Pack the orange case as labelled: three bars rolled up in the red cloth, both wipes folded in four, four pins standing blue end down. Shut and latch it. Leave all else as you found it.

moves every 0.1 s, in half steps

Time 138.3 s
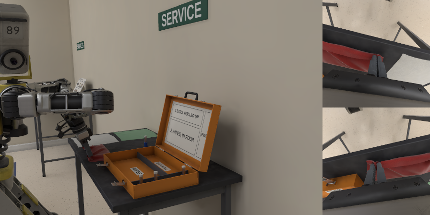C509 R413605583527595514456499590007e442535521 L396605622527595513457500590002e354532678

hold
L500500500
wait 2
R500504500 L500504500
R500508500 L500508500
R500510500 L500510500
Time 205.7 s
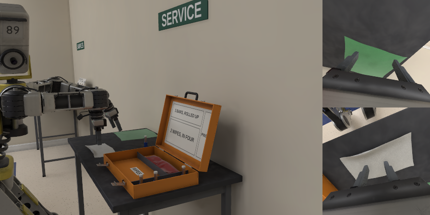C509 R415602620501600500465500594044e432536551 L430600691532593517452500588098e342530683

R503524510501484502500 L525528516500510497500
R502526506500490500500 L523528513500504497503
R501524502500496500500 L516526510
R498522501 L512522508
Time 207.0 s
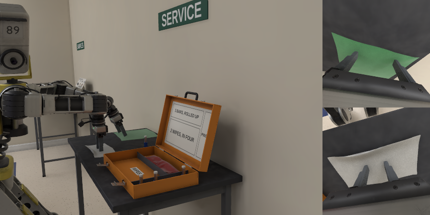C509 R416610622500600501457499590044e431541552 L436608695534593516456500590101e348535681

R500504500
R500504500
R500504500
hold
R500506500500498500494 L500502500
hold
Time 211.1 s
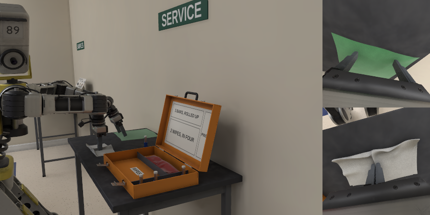C509 R416611622500600500456500590002e430541553 L436608695534593516456500590101e348535681

R500490500
R500484500
R499482498
R500482500
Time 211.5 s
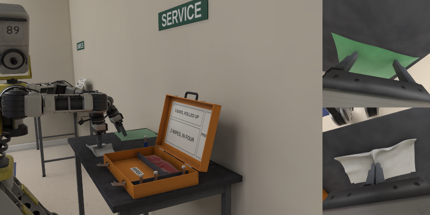C509 R415607622500600500456500590002e431540552 L436608695534593516456500590101e348535681

R500486500
R500490500
R500494500
hold
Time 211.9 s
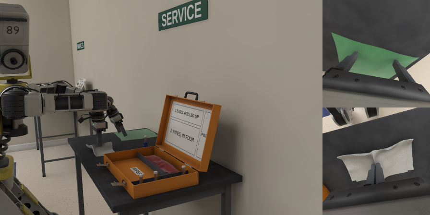C509 R415605622500600500456500590002e431538552 L436608695534593516456500590101e348535681

hold
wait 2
R500502500
R500506500
R500512500
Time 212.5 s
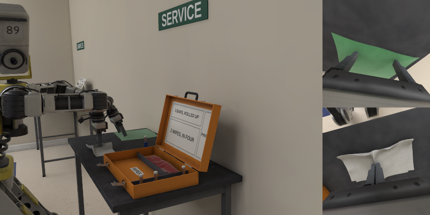C509 R416606622500600500456500590002e431539552 L436608695534593516456500590101e348535681

R500516500
R500518500
R500518500500502500500
R500514500
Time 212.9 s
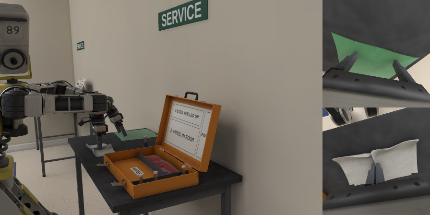C509 R416610622500600500457500590002e431541552 L436608695534593516456500590101e348535681

R500510500
hold
R500504500
hold
R500502500500500500510
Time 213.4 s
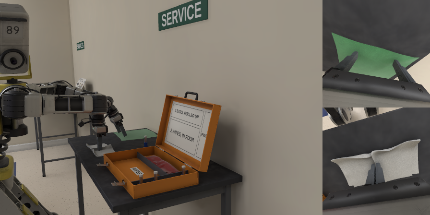C509 R416611622500600500457500590002e430541553 L436608695534593516456500590101e348535681

hold
R500502500500500500507
hold
R500502500500500500507
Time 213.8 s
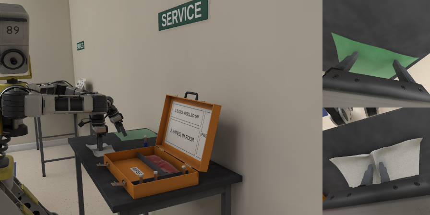C509 R416611622500600500457500590019e430541553 L436608695534593516456500590101e348535681

hold
R500502500498500501508
hold
R500502500500500500507
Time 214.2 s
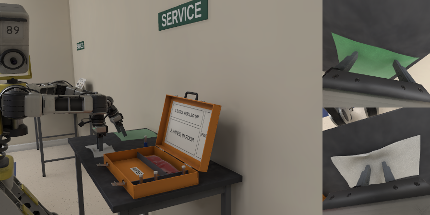C509 R416611622500600500457500590034e430541553 L436608695534593516456500590101e348535681

hold
R502502499500500500506
hold
R502502499500500500505
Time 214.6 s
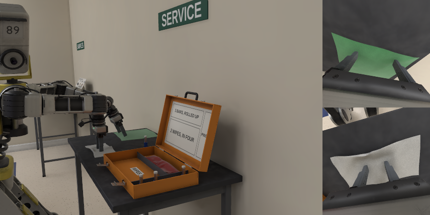C509 R416611622500600500457500590046e430541553 L436608695534593516456500590101e348535681

hold
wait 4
R500500497
R502496496500500500497
R507490489
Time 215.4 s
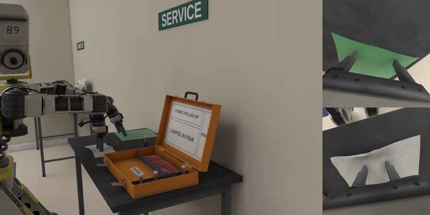C509 R416610622500600500457500590048e431541552 L436608695534593516456500590101e348535681

R511484481503500500500
R516486469504500502500
R521492458504500502500
R524496450504500502500
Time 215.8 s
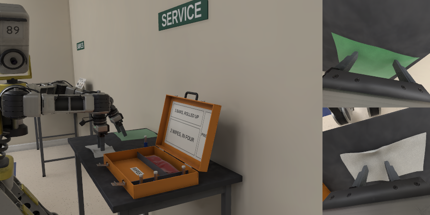C509 R419608615499600502457497590048e435539545 L436608695534593516456500590101e348535681

R529498446505500503497
R527502448505500503500
R522504454505500503500
R515510468
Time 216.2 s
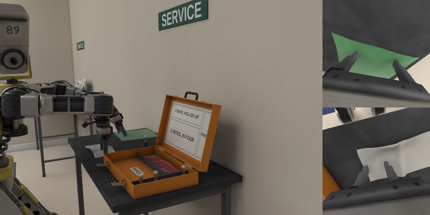C509 R425608604497600507457493590045e440539531 L436608695534593516456500590101e348535681

R511512479
R506510488
R503506495
R502504499
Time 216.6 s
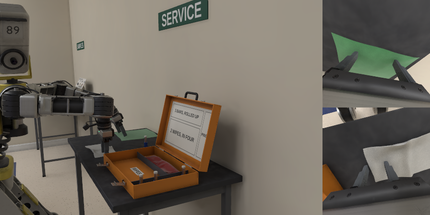C509 R426610601497600507457492590045e441540528 L436608695534593516456500590101e348535681

hold
hold
hold
R500502500
R500504500
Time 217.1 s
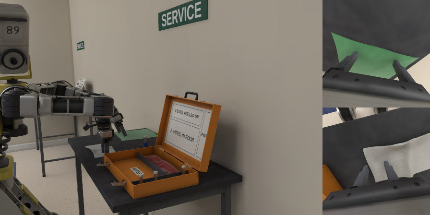C509 R426610601497600507457492590045e441540528 L436608695534593516456500590101e348535681

R500504500
R500506500
hold
R500508500
hold
hold
R500506500
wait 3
R500508500500500500500
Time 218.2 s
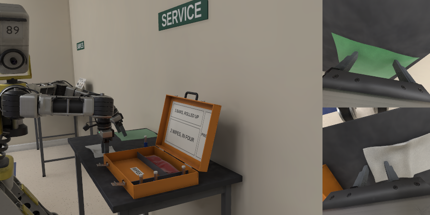C509 R426610601497600506457493590045e441540528 L436608695534593516456500590101e348535681

R500508500496500498500
R500508500495500497500
hold
R498506501500498500495
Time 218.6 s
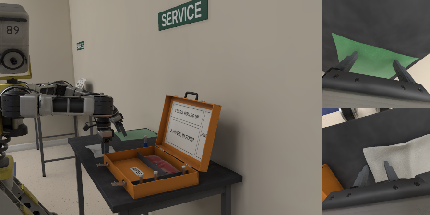C509 R426611601499600503457497590043e440540530 L436608695534593516456500590101e348535681

R498506504
R496506508501500502494
R495506509
R495506507503500500495
